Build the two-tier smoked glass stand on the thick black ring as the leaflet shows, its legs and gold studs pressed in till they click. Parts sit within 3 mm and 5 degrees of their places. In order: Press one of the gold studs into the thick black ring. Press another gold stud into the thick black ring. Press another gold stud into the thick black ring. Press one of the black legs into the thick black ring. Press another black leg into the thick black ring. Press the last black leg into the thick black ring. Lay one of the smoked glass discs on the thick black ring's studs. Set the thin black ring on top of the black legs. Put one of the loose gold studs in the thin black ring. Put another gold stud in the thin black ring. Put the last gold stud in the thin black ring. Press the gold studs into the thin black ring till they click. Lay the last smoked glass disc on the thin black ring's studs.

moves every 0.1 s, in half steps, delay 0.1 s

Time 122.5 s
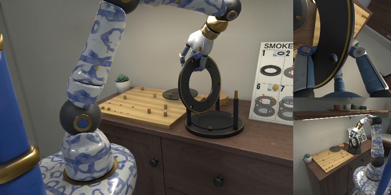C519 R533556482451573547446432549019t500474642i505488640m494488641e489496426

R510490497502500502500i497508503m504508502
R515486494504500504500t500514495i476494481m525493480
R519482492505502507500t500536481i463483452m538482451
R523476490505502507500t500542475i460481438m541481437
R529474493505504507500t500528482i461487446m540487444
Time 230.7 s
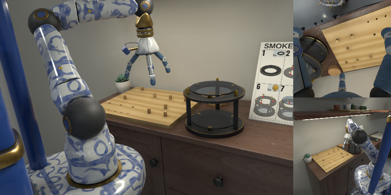C519 R500566485500600500486500599142t500406639i581547639m419547639e424510458

done
